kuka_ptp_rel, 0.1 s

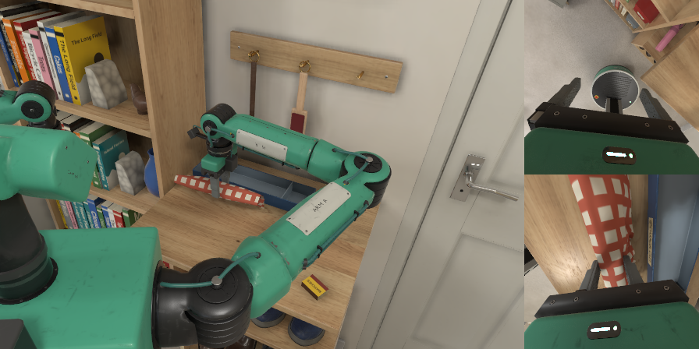R joints 100 53 -92 110 -82 94 -2, 542 -256 86, 0 0 -100, 86 -50 0, 43. L joints 106 38 -85 114 107 -98 78, 485 128 164, 0 0 -100, 0 -100 0, 110. Torso joints 525. Base. Camera -296 -261 744, 80 -10 -59, -9 -99 5

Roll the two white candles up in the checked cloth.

R: PTP_REL {A1 -0.44, A2 -0.14, A3 -0.19, A4 -1.63, A5 -1.13, A6 -0.35, A7 -1.56}
R: GRIP(41.6)
L: PTP_REL {A1 -0.01, A2 -0.04, A3 -0.02, A4 -0.06, A5 -0.01, A6 0.00, A7 -0.03}
